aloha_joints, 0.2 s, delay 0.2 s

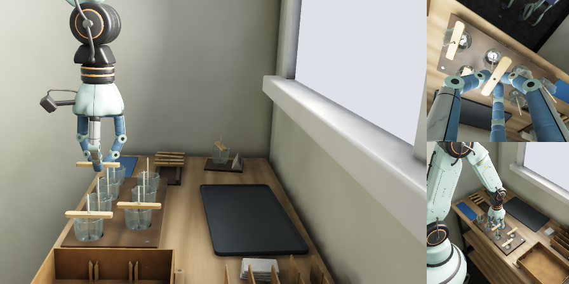R joints 5 14 136 2 23 -97, 315 -28 128, 0 0 -100, 0 100 0, 15, tips 0 -22 147, 10 7 148, -10 7 148. Torso joints 282. Base. Camera 475 -847 390, 6 96 -26, 100 -6 4
[0.086, 0.242, 2.375, 0.041, 0.396, -1.696, 0.11, 0.000, -0.022, 0.147, 0.010, 0.007, 0.148, -0.010, 0.007, 0.148, 0.282, 0.000, 0.000, 0.000]

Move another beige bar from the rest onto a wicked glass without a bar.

[0.091, 0.249, 2.373, 0.030, 0.392, -1.686, 0.08, 0.000, -0.019, 0.147, 0.010, 0.005, 0.148, -0.010, 0.006, 0.148, 0.282, 0.000, 0.000, 0.000]
